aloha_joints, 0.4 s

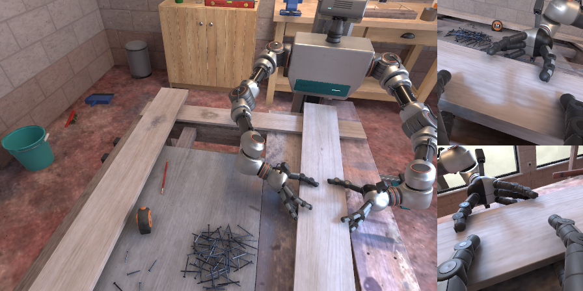R joints 77 18 -65 45 137 -58 22, 802 -41 49, 19 96 -22, 97 -22 -11, 126, tips 0 -51 152, 23 58 151, 0 103 128, -23 59 151. L joints 76 20 -64 46 137 -59 21, 801 54 47, 19 -96 -22, -97 -22 10, 126, tips 0 75 144, 23 -80 143, 0 -104 127, -23 -76 145. Torso joints 443. Base. Camera 1408 -188 765, -71 -20 -67, -27 96 0
[1.332, 0.342, -1.115, 0.807, 2.397, -1.025, 0.360, 1.00, 0.000, 0.075, 0.144, 0.023, -0.080, 0.143, 0.000, -0.104, 0.127, -0.023, -0.076, 0.145, 1.344, 0.318, -1.127, 0.793, 2.397, -1.014, 0.375, 1.00, 0.000, -0.051, 0.152, 0.023, 0.058, 0.151, 0.000, 0.103, 0.128, -0.023, 0.059, 0.151, 0.443, 0.000, 0.000, 0.000]

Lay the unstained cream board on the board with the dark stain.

[1.397, 0.327, -1.083, 0.815, 2.378, -1.098, 0.355, 1.00, 0.000, 0.079, 0.143, 0.023, -0.080, 0.143, 0.000, -0.088, 0.137, -0.023, -0.080, 0.143, 1.409, 0.299, -1.094, 0.797, 2.371, -1.094, 0.380, 0.97, 0.000, -0.054, 0.151, 0.023, 0.063, 0.150, 0.000, 0.080, 0.141, -0.023, 0.063, 0.150, 0.445, 0.000, 0.000, 0.000]
